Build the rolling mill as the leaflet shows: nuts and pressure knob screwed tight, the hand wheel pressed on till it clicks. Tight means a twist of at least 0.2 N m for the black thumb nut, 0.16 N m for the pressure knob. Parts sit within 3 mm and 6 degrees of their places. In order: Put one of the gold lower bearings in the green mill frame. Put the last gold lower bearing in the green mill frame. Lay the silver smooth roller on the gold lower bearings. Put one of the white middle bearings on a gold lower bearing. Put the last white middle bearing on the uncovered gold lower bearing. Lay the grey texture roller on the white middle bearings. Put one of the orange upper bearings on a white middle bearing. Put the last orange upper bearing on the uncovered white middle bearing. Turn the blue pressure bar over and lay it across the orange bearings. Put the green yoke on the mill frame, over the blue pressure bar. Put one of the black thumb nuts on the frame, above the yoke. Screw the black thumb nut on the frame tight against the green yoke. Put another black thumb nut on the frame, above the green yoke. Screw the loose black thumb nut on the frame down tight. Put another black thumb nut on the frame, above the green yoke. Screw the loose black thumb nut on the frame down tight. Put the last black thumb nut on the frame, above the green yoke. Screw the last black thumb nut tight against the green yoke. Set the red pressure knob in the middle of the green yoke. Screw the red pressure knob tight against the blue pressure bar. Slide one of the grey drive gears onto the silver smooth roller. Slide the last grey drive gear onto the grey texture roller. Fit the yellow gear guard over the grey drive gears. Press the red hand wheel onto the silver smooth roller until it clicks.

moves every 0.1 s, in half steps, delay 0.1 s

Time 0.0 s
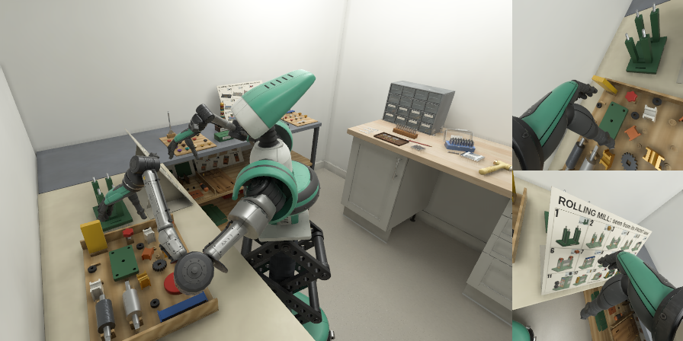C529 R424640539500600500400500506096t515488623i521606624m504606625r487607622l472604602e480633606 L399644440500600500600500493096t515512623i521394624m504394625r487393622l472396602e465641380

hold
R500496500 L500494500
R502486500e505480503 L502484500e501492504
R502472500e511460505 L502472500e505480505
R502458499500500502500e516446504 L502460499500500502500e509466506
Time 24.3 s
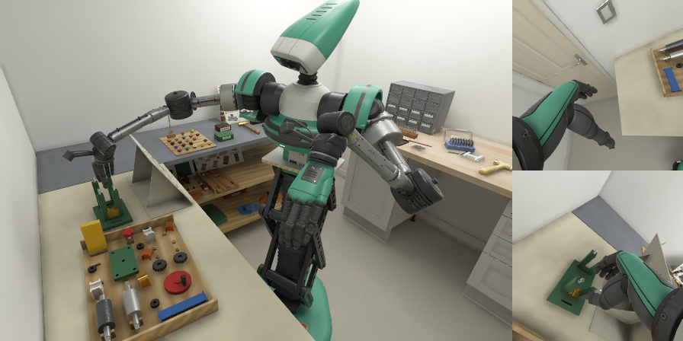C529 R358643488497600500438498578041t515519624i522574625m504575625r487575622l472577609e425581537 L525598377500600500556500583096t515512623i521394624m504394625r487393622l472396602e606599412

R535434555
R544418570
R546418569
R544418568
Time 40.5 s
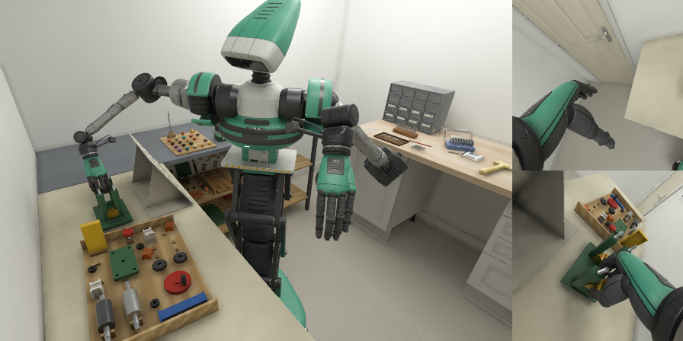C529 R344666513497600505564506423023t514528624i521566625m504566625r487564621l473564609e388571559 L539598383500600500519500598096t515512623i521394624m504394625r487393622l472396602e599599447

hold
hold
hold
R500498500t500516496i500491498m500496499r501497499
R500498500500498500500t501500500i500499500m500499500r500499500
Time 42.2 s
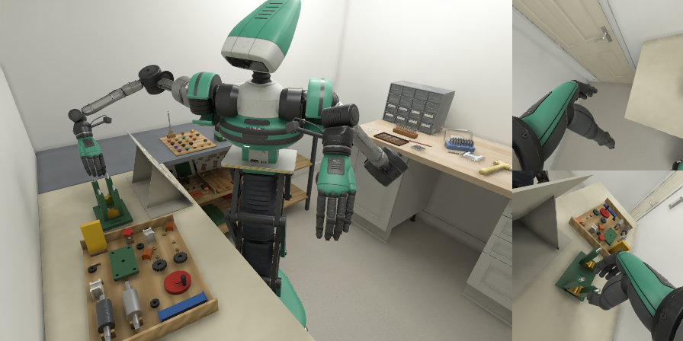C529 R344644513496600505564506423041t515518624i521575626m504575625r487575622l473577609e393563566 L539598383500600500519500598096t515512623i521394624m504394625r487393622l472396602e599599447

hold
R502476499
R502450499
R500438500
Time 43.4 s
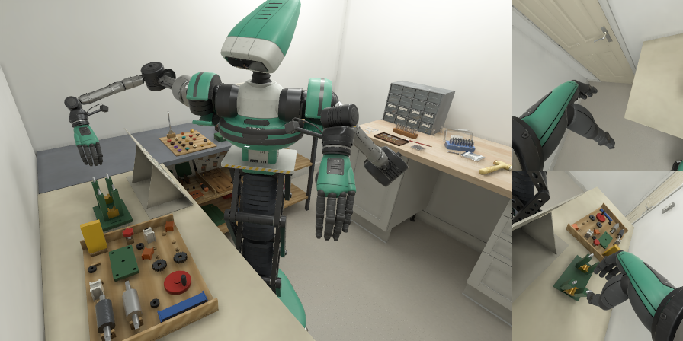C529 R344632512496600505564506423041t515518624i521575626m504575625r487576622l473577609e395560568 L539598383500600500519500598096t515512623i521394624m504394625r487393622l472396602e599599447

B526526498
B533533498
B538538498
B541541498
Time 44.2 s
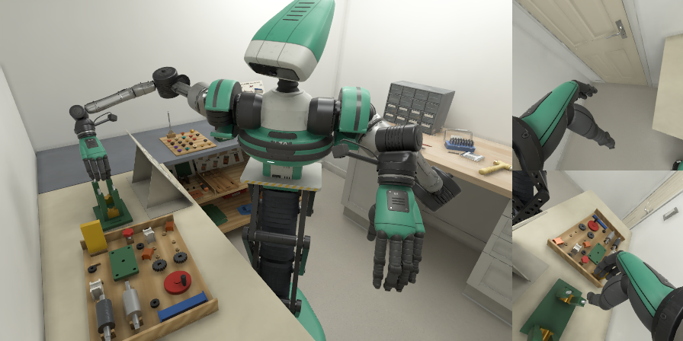C529 R366631482496600505563506423041t515518624i521575626m504575625r487576622l473577609e417560538 L559598351500600500520500598096t515512623i521394624m504394625r487393622l472396602e620599414

B521521499
B511512500
hold
hold
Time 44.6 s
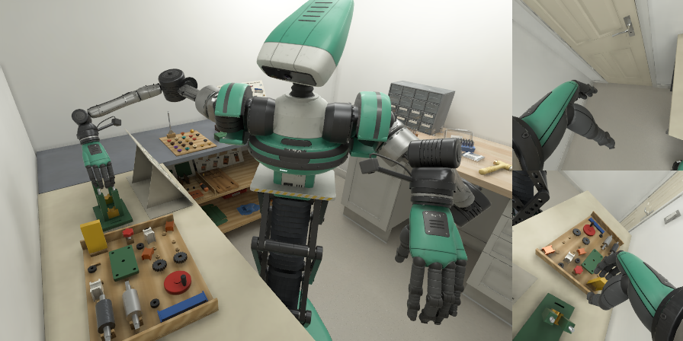C529 R374631471496600505563507423041t515518624i521575626m504575625r487576622l473577609e425560527 L567599339500600501520499598096t515512623i521394624m504394625r487393622l472396602e627599403

hold
hold
hold
hold
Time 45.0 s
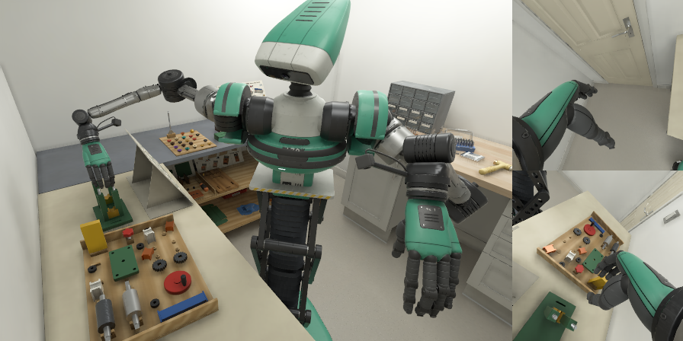C529 R372632473497600504563506422041t515518624i521575626m504575625r487576622l473577609e425560527 L566597341500600500520500598096t515512623i521394624m504394625r487393622l472396602e627599403

R501498499
hold
hold
Ri500502500
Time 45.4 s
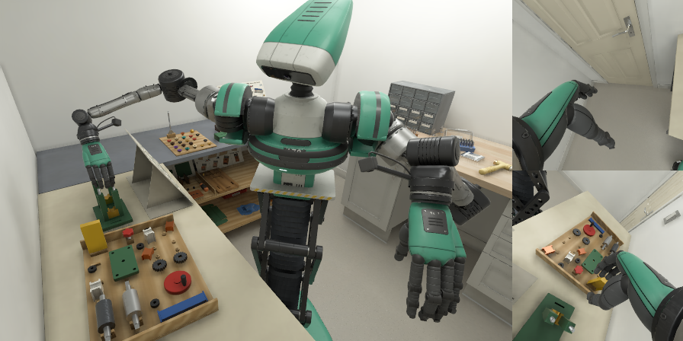C529 R373631472496600505563506423041t515518624i521575626m504575625r487576622l473577609e425560527 L566598340500600500520500598096t515512623i521394624m504394625r487393622l472396602e628599403

Rt500493502i501509502m500505501r500494498l500499500
Rt500482501i502520501m501515501r501478487l502485496
Rt500474499i502523499m502525500r502467467l506466481
Rt501477497i502520497m502525499r503473454l506464460
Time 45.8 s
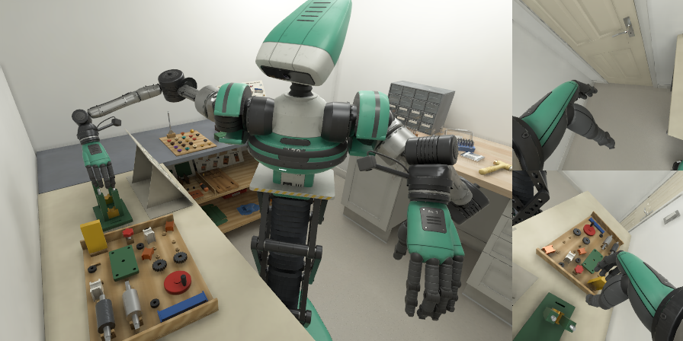C529 R373631472496600505563506423058t515511626i522585627m504581626r487566617l473572609e425560527 L566598340500600500520500598096t515512623i521394624m504394625r487393622l472396602e627599403

Rr501489462l503479459
Ri501505499r501499479l501496474
Rt500498500r500500493l500503491
Ri500501500r500500498l500501496
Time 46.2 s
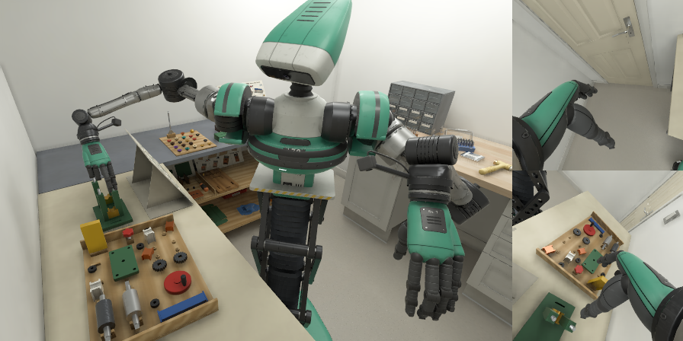C529 R373631472496600505563506422096t515488623i524605624m506606625r490540569l479538564e425560527 L566598341500600500520500598096t515512623i521394624m504394625r487393622l472396602e627599403

Rr500500499l500501497
R510508481499490501500t500511502i500495501m500495500l500500498
R528524448496474501500t500517502i500490501m500489500
R541534423496462501500t500515501i500489500m500488500
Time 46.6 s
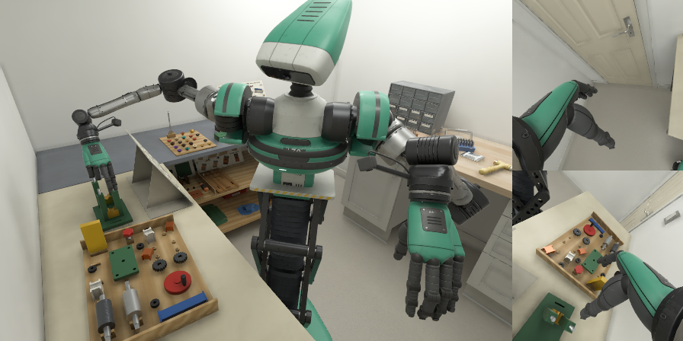C529 R374632471496600504565506424096t515490624i524603625m506605625r490540566l478539560e424561527 L566598340500600500520500598096t515512623i521394624m504394625r487393622l472396602e627599403

R545536415496460501500t500510500i500493499m500488500
R546538413494458502500t500509499i500492499m500488500
R546540411493456501500t500505500i500489500m500489500
R549540408493454501500t500505500i500495500m500495500
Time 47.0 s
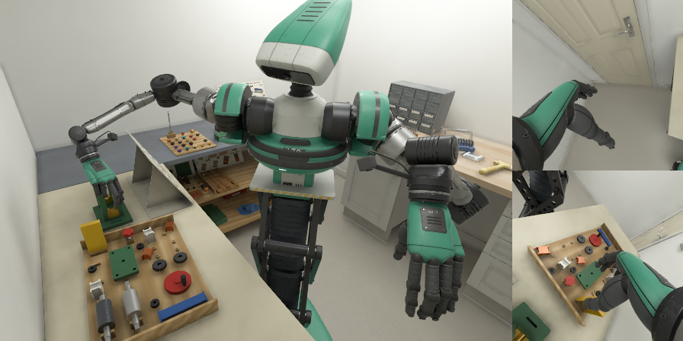C529 R383640454494600499584504445067t515507625i524590625m506589625r490540566l478539560e419564520 L566598340500600500520500598096t515512623i521394624m504394625r487393622l472396602e627599403

R548540409493454501500i500495500m500497500
R546540411492456500500t500508500m500497500r500500499l501500499
R546538411492456500500t499500500i500498500m500498500
R548538412493456498500t500507499i500496500m500495499
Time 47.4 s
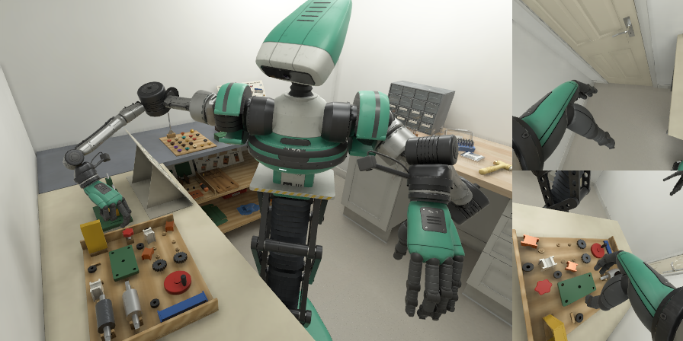C529 R393648435496600492597502475054t515513625i524582625m506582625r490540566l478539560e411568506 L566598341500600500520500598096t515512623i521394624m504394625r487393622l472396602e627599403

R548538412493456498500t500497500i500499500m500501500
R546540411493456498500m500501500r500500501
R548542406493456498500
R546540408493456498500i500501500
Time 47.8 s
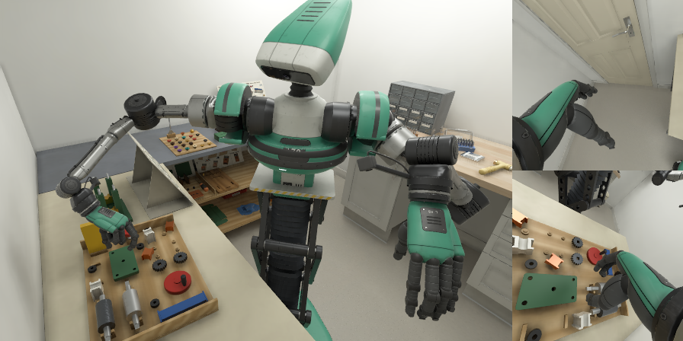C529 R403656416501599486600500508052t515514625i524580625m506581625r490540566l479539559e407574486 L566598340500600500520500598096t515512623i521394624m504394625r487393622l472396602e627599403

R543538413493458498500
R542536417495458497500
R543536416495458497500
R535528431496468498500e535524410
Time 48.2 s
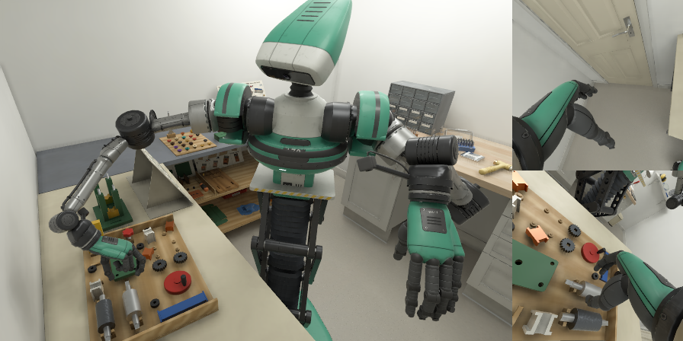C529 R412665398508598484592499538054t515512625i524581625m506581625r490540566l479539559e409582463 L566598340500600500520500598096t515512623i521394624m504394625r487393622l472396602e627599403

R518514466497484500500
R503502492
hold
hold
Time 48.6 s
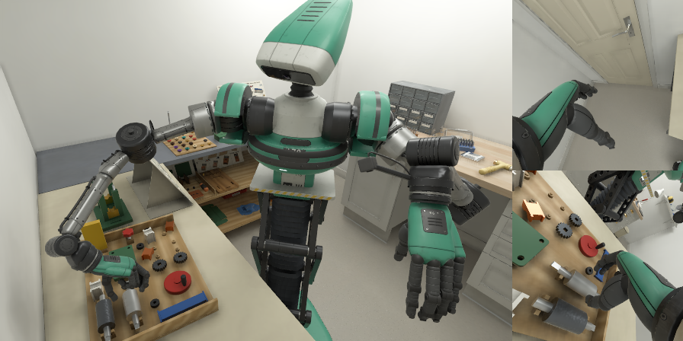C529 R417669388512598483586499552054t515512625i524581625m506581625r490540566l479539559e414585451 L566598340500600500520500598096t515512623i521394624m504394625r487393622l472396602e627599403

hold
hold
hold
hold
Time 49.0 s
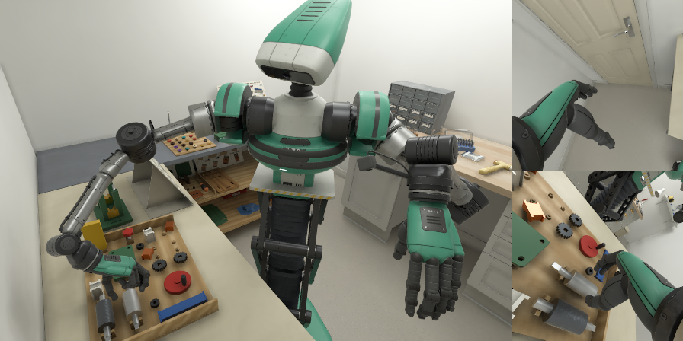C529 R417669389511598483586499552054t515512625i524581625m506581625r490540566l479539559e414585451 L566598340500600500520500598096t515512623i521394624m504394625r487393622l472396602e627599404

R500498500
hold
hold
hold
R501518499
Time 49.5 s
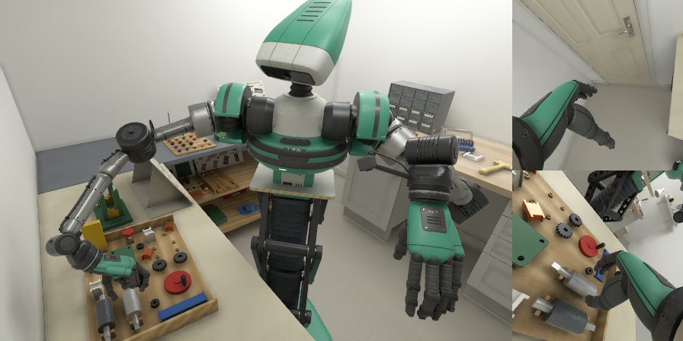C529 R417668388511598483586499552054t515512625i524581625m506581625r490540566l479539559e414585451 L566598340500600500520500598096t515512623i521394624m504394625r487393622l472396602e627599403

R501538499500502500500
R501550499
R500550500
R500544500
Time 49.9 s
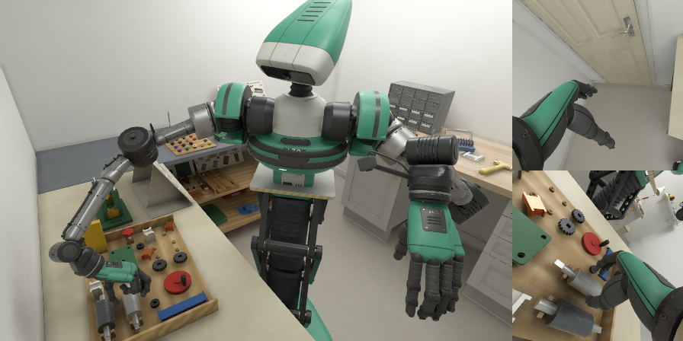C529 R417675388511598483586499551054t515512625i524581625m506581625r490540566l479539559e416589449 L566598340500600500520500598096t515512623i521394624m504394625r487393622l472396602e628599403

R500532500
R500516500
hold
hold
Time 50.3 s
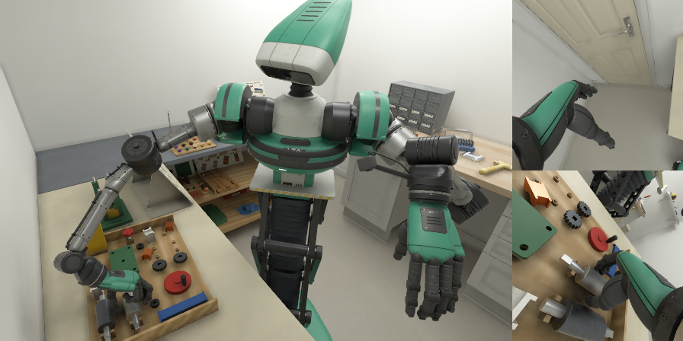C529 R417682388511598483586499551054t515512625i524581625m506581625r490540566l479539559e419593446 L566598340500600500520500598096t515512623i521394624m504394625r487393622l472396602e627599403

Rt500503500i500497500m500497500
Rt500505500i500495500m500495500
R500500500i500495500
Rt500505500i500495500m500495500
Rt500504500i500495500m500495500
